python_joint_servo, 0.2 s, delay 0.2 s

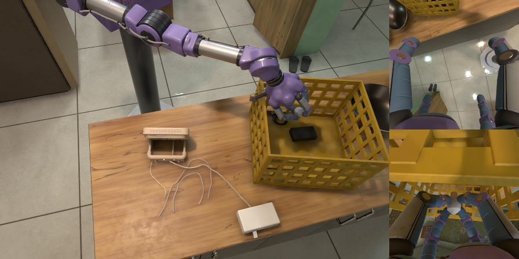R joints 77 -22 20 25 -67 -52, 900 134 1095, 54 39 -74, -10 91 40, 27, tips 0 -24 178, 23 -1 179, 0 22 178, -23 0 178. L joints 46 107 135 -99 117 -84, 349 361 1334, 36 -3 -93, 3 -100 5, 195, tips 0 110 179, 110 0 179, 0 -110 179, -110 0 179. Camera 1082 -556 1902, -39 36 -85, 66 75 2
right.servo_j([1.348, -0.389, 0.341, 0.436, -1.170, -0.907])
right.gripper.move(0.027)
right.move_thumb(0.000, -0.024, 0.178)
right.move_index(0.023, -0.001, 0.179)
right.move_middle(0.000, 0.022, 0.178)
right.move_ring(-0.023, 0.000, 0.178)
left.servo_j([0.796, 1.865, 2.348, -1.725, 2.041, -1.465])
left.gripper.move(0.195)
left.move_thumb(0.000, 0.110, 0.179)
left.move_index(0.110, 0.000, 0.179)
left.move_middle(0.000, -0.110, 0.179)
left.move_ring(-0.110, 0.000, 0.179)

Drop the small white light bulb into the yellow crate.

right.gripper.move(0.046)
right.move_thumb(0.000, -0.036, 0.178)
right.move_index(0.036, -0.001, 0.178)
right.move_middle(0.000, 0.036, 0.178)
right.move_ring(-0.036, 0.000, 0.178)
